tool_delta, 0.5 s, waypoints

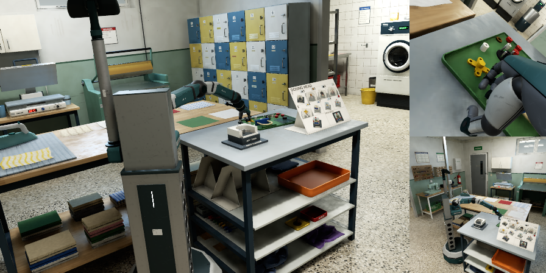R 221 613 2232, -9 99 10, 78 0 63, 21, tips 17 22 106, 17 72 107, 6 43 74. Base. Camera 624, -2 29 96, 100 8 0

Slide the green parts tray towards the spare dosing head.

R499500509500500500499t500500500i499500500m500500501 B500500500
